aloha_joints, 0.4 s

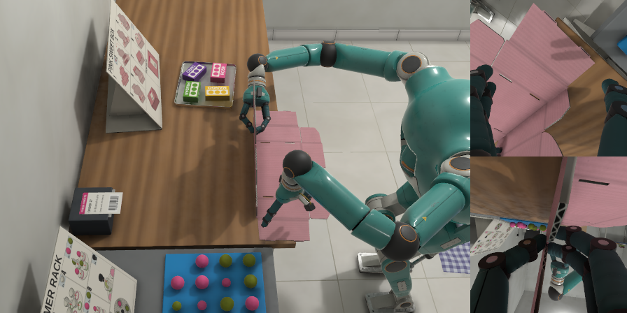R joints 86 60 -38 77 -55 66 16, 630 -99 874, 7 89 -46, -98 -2 -18, 0, tips 0 -9 142, 12 8 144, -12 3 143. L joints 110 73 -57 90 -78 98 80, 565 240 897, 0 -15 -99, 82 57 -9, 126, tips 0 75 145, 12 -74 146, -12 -74 147. Torso joints 317. Base. Camera 780 1123 2094, -5 -67 -74, -100 4 3
[1.919, 1.281, -0.987, 1.571, -1.368, 1.716, 1.393, 1.00, 0.000, 0.075, 0.145, 0.012, -0.074, 0.146, -0.012, -0.074, 0.147, 1.509, 1.039, -0.663, 1.337, -0.961, 1.159, 0.283, 0.00, 0.000, -0.009, 0.142, 0.012, 0.008, 0.144, -0.012, 0.003, 0.143, 0.317, 0.000, 0.000, 0.000]

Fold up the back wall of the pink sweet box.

[1.931, 1.342, -0.980, 1.500, -1.337, 1.752, 1.561, 1.00, 0.000, 0.075, 0.145, 0.012, -0.074, 0.146, -0.012, -0.074, 0.147, 1.368, 1.110, -0.617, 1.549, -1.021, 0.967, 0.099, 0.00, 0.000, 0.006, 0.134, 0.012, -0.006, 0.138, -0.012, -0.002, 0.140, 0.317, 0.000, 0.000, 0.000]
